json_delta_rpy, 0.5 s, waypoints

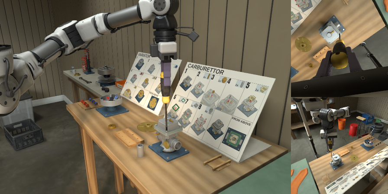R 712 -29 277, 1 0 -100, -36 -93 -1, 31. Base. Camera 341 -644 462, 41 85 -32, 90 -44 -3

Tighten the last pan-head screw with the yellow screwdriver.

{"arm": {"position": {"x": 1.8, "y": -1.0, "z": -1.1}, "rotation": {"roll": 0.6, "pitch": 0.9, "yaw": -64.2}, "grip": 0.20}}
